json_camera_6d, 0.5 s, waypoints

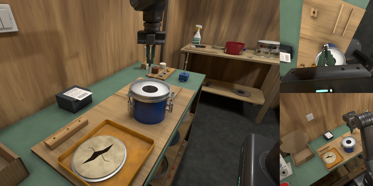R 46 -143 652, -2 87 49, 99 10 -13, 7. Base. Camera 1230, 2 -87 -49
{"arm": {"position": [0.046, -0.143, 0.652], "rotation": [0.159, -0.485, 0.860, 0.987, 0.096, -0.128], "gripper": 0.007}, "base": [0.000, 0.000, 0.000]}

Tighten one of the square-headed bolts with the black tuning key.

{"arm": {"position": [0.046, -0.136, 0.652], "rotation": [0.154, -0.487, 0.860, 0.988, 0.095, -0.123], "gripper": 0.001}, "base": [0.000, 0.000, 0.000]}
